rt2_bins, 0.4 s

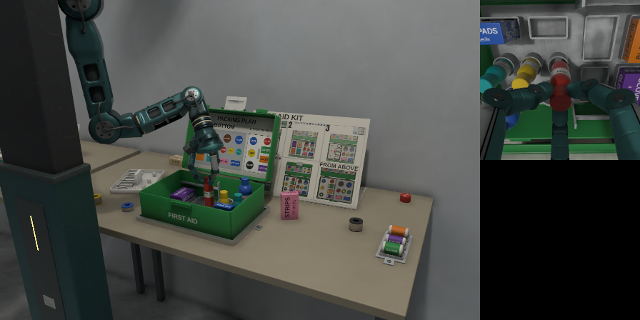R 232 -266 932, 1 0 -100, 50 87 1, 17, tips 0 -16 152, 15 9 152, -15 8 152. Base. Camera -720 -926 1391, 82 47 -33, 49 -87 -3

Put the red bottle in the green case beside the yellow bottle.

0 128 125 118 126 129 130 251 128 128 128 128 128 128 128 128 128 128 128 128
